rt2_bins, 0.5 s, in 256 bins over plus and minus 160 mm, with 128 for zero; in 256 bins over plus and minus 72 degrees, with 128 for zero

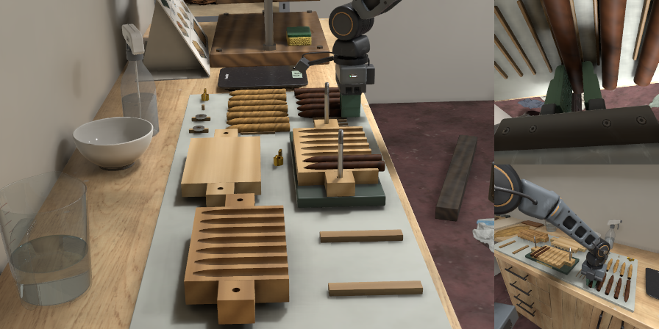R 327 -392 32, 0 0 -100, -33 -95 0, 17. Base. Camera 987 962 557, -28 -88 -40, -95 32 -3

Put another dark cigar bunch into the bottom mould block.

0 133 141 160 128 128 128 217 128 128 128
